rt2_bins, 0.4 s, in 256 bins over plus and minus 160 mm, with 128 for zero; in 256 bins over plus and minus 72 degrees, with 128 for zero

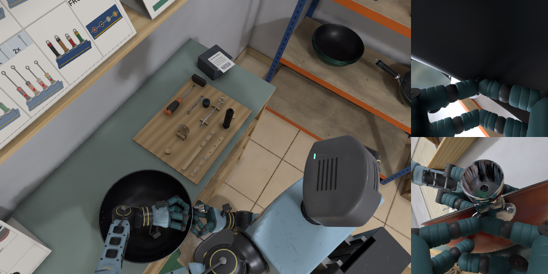R 261 192 62, 53 79 32, 84 -44 -32, 0, tips 19 -5 108, 19 8 109, -19 -14 99, -19 -14 121. L 272 176 94, -43 -87 -23, 78 -23 -58, 0, tips 19 7 109, 19 -8 108, -19 -4 107, -19 4 107. Base. Camera 105 348 1090, 32 -34 -88, -60 -80 9

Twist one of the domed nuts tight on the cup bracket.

0 128 128 128 128 128 128 255 128 128 128 128 128 128 128 128 128 128 128 128 126 129 129 121 115 121 254 128 128 127 128 129 127 128 128 127 128 128 127 128 128 128
